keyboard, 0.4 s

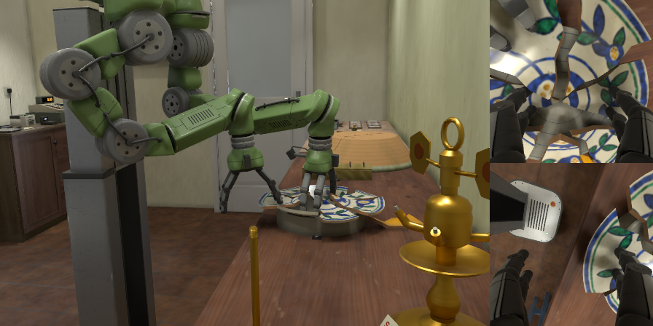R 4 330 1155, 9 100 1, 98 -9 15, 126, tips 19 -73 147, 18 74 147, -18 74 146, -18 -73 147. L 186 339 1180, 0 99 14, 47 -13 88, 114, tips 19 65 147, 18 -65 147, -18 -65 146, -18 65 147. Base. Camera 392, -1 19 98, 100 3 0

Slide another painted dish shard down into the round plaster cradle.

R> d4 i1 x1
